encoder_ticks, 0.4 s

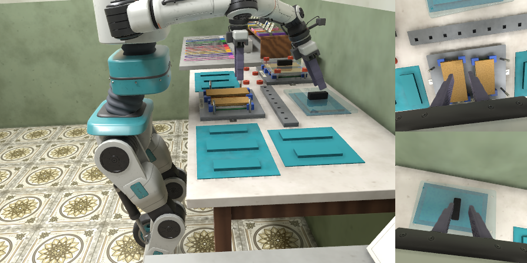R joints 97 4 -112 60 -95 60 58, 665 -22 78, 43 1 -90, 4 -100 1, 42. L joints 107 21 -105 108 -78 77 85, 388 45 105, 0 0 -100, 2 -100 0, 41. Torso joints 347. Base. Camera 247 -1225 437, -2 92 -40, 100 0 -5
3157,2093,771,2729,971,2735,2710,42,3260,2287,853,3279,1160,2922,3016,41,347,0,0,2048

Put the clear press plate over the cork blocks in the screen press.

3147,2066,773,2703,968,2735,2714,42,3257,2430,833,3272,1144,2943,2876,41,347,0,0,2048
